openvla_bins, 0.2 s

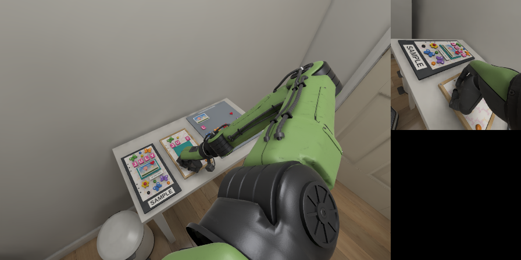R -27 163 690, -6 74 67, -90 -33 29, 6, tips 18 32 106, 18 62 108, 7 43 72, -10 40 64. Base. Head -51 48. Camera 624, 0 -67 -75

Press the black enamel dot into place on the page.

128 127 128 130 130 127 16 128 128 128 128 128 128 128 128 128 128 128 128 128 128 128 128 128
